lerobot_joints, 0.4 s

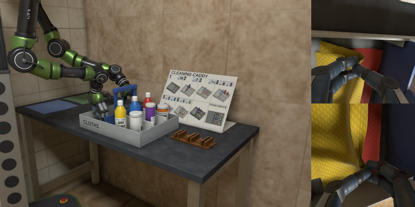R joints -3 -21 102 22 -88 71, 317 -206 50, 10 -27 -96, 32 -90 29, 0, tips 0 6 141, 12 14 146, -12 11 143. L joints -34 18 54 50 -38 112, 510 -154 55, 7 -20 -98, 32 -92 21, 0, tips 0 -10 139, 12 -17 145, -12 -13 144. Torso joints 838. Base. Camera -113 -1447 489, 50 82 -26, 85 -52 0
{"right_j1.pos": -3.0, "right_j2.pos": -20.5, "right_j3.pos": 101.6, "right_j4.pos": 22.3, "right_j5.pos": -87.8, "right_j6.pos": 71.3, "right_grip.pos": 0, "right_thumb_x.pos": 0.0, "right_thumb_y.pos": 6.0, "right_thumb_z.pos": 140.6, "right_index_x.pos": 11.5, "right_index_y.pos": 14.0, "right_index_z.pos": 145.9, "right_middle_x.pos": -11.5, "right_middle_y.pos": 11.1, "right_middle_z.pos": 142.5, "left_j1.pos": -34.1, "left_j2.pos": 18.4, "left_j3.pos": 54.3, "left_j4.pos": 50.2, "left_j5.pos": -37.8, "left_j6.pos": 112.2, "left_grip.pos": 0, "left_thumb_x.pos": 0.0, "left_thumb_y.pos": -9.9, "left_thumb_z.pos": 139.3, "left_index_x.pos": 11.5, "left_index_y.pos": -16.9, "left_index_z.pos": 145.2, "left_middle_x.pos": -11.5, "left_middle_y.pos": -13.3, "left_middle_z.pos": 144.4, "t1.pos": 838.0, "forward.pos": 0.0, "left.pos": 0.0, "turn_left.pos": 0.0}

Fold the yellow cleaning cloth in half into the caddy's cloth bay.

{"right_j1.pos": -4.1, "right_j2.pos": -20.3, "right_j3.pos": 99.9, "right_j4.pos": 19.5, "right_j5.pos": -85.1, "right_j6.pos": 72.0, "right_grip.pos": 0, "right_thumb_x.pos": 0.0, "right_thumb_y.pos": 22.3, "right_thumb_z.pos": 129.8, "right_index_x.pos": 11.5, "right_index_y.pos": -6.6, "right_index_z.pos": 136.9, "right_middle_x.pos": -11.5, "right_middle_y.pos": 3.0, "right_middle_z.pos": 138.8, "left_j1.pos": -34.0, "left_j2.pos": 19.2, "left_j3.pos": 51.1, "left_j4.pos": 55.5, "left_j5.pos": -35.8, "left_j6.pos": 106.8, "left_grip.pos": 0, "left_thumb_x.pos": 0.0, "left_thumb_y.pos": -21.7, "left_thumb_z.pos": 130.0, "left_index_x.pos": 11.5, "left_index_y.pos": -1.2, "left_index_z.pos": 139.0, "left_middle_x.pos": -11.5, "left_middle_y.pos": 1.1, "left_middle_z.pos": 138.2, "t1.pos": 838.0, "forward.pos": 0.0, "left.pos": 0.1, "turn_left.pos": 0.0}
